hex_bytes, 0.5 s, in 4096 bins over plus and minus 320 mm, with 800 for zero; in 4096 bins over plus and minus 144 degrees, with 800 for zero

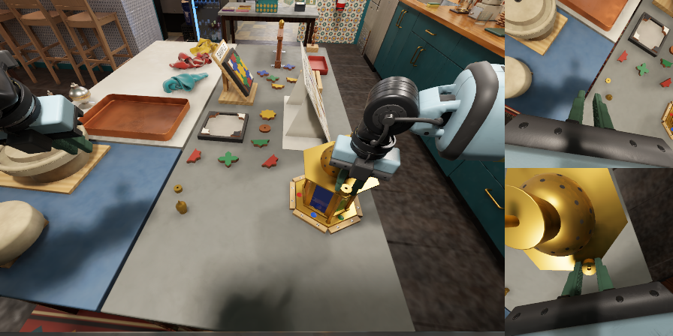R 215 382 294, 0 100 1, 92 0 -39, 23. L -336 270 306, -7 90 42, 98 -1 20, 16. Base. Head 0 47. Camera 556, 0 73 68, 100 0 0

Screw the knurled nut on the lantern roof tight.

7FF801801804802B5BFEF800800800800800800D9F800800800800800
